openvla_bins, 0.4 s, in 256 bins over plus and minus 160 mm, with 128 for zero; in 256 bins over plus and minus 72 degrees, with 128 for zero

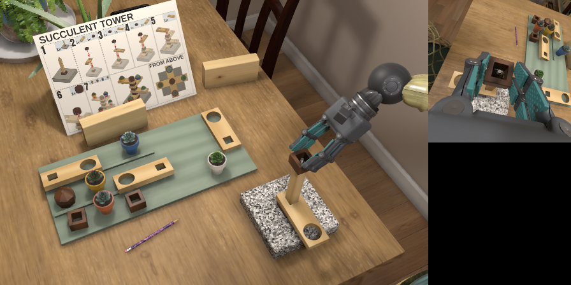R 208 28 1089, -68 65 34, -41 -72 56, 43. Camera 1123, 2 -63 -78

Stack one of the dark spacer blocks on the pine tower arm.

126 155 162 128 128 128 76
